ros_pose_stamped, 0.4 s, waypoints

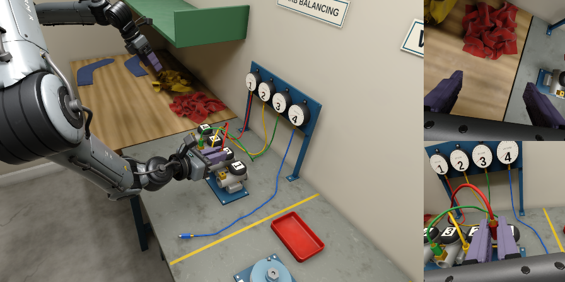R 405 -348 998, 96 18 -20, 18 -98 1, 14. L 384 164 1069, 44 -11 -89, 12 -98 18, 94. Base. Camera 92 -834 1506, 39 67 -63, 88 -47 4
right_pose: {position: {x: 0.4048, y: -0.3475, z: 0.9984}, orientation: {x: -0.771, y: -0.073, z: -0.631, w: 0.055}}
right_gripper: {position: 0.0142}
left_pose: {position: {x: 0.3836, y: 0.1641, z: 1.0689}, orientation: {x: 0.969, y: 0.080, z: 0.223, w: 0.073}}
left_gripper: {position: 0.0940}
base: {forward: 0.0000, left: 0.0000, turn_left: 0.000}

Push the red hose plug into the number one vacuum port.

right_pose: {position: {x: 0.4105, y: -0.3554, z: 0.9617}, orientation: {x: -0.762, y: -0.065, z: -0.642, w: 0.056}}
right_gripper: {position: 0.0001}
left_pose: {position: {x: 0.3837, y: 0.1643, z: 1.0689}, orientation: {x: 0.969, y: 0.080, z: 0.224, w: 0.073}}
base: {forward: 0.0000, left: -0.0001, turn_left: 0.000}
